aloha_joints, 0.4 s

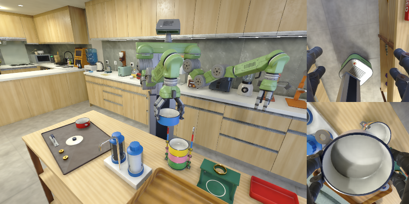R joints -6 50 59 10 105 165 14, 644 -141 334, 0 0 -100, -11 99 0, 98, tips 19 -58 147, 18 56 147, -18 56 147, -18 -57 147. L joints 24 51 62 3 114 155 -144, 599 428 334, 0 0 -100, 60 -80 0, 115, tips 19 66 147, 18 -65 147, -18 -65 147, -18 65 147. Torso joints 710. Base. Camera 1241 -318 642, -92 15 -37, 16 99 1
[0.420, 0.891, 1.077, 0.050, 1.989, 2.707, -2.507, 0.91, 0.019, 0.066, 0.147, 0.018, -0.065, 0.147, -0.018, -0.065, 0.147, -0.018, 0.065, 0.147, -0.098, 0.864, 1.023, 0.182, 1.825, 2.883, 0.244, 0.77, 0.019, -0.058, 0.147, 0.018, 0.056, 0.147, -0.018, 0.056, 0.147, -0.018, -0.057, 0.147, 0.710, 0.000, 0.000, 0.000]

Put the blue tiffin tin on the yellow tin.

[0.418, 0.890, 1.079, 0.050, 1.988, 2.707, -2.506, 0.91, 0.019, 0.066, 0.147, 0.018, -0.065, 0.147, -0.018, -0.065, 0.147, -0.018, 0.065, 0.146, -0.227, 0.801, 1.021, 0.248, 1.828, 2.884, 0.351, 0.66, 0.018, -0.045, 0.148, 0.018, 0.034, 0.147, -0.018, 0.035, 0.148, -0.018, -0.033, 0.147, 0.710, 0.000, 0.000, 0.000]
